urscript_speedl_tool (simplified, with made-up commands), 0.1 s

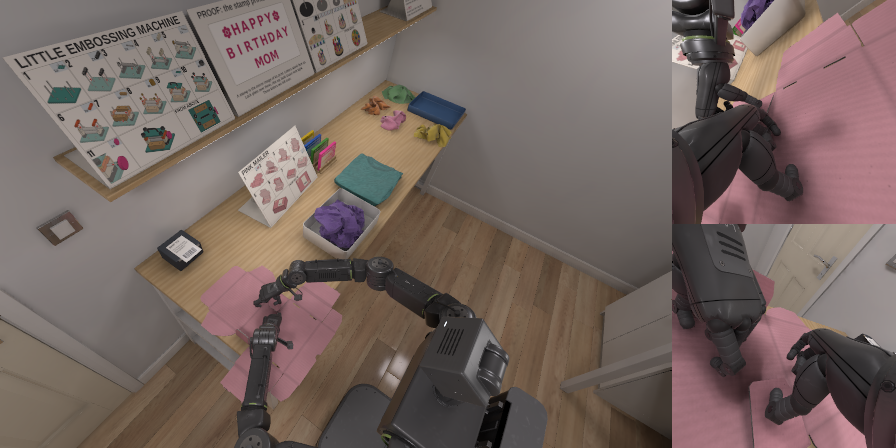R -128 1154 516, -11 98 -15, -96 -14 -26, 29, tips 13 11 90, 13 67 92, 6 37 63, -8 34 56, -18 33 50. L -83 1168 429, -1 100 0, -7 0 -100, 29, tips 13 -11 91, 13 -68 91, 6 -37 63, -9 -34 55, -18 -33 50. Base. Camera 1169, 9 77 63, 99 -12 0

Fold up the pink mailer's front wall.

right: speedl(in_tool([0.000, 0.000, 0.000, 0.00, 0.00, 0.00]), a=5)
right: rq_move(164)
right: set_thumb([0.000, 0.000, 0.000])
right: set_index([0.000, 0.000, 0.000])
right: set_middle([0.000, 0.000, 0.000])
right: set_ring([0.000, 0.000, 0.000])
right: set_little([0.000, 0.000, 0.000])
left: speedl(in_tool([0.000, 0.000, 0.000, 0.00, 0.00, 0.00]), a=5)
left: rq_move(168)
left: set_thumb([0.012, -0.013, -0.006])
left: set_index([0.000, 0.000, 0.000])
left: set_middle([0.000, 0.000, 0.000])
left: set_ring([0.000, 0.000, 0.000])
left: set_little([0.000, 0.000, 0.000])
set_base([0.000, 0.000, 0.00])
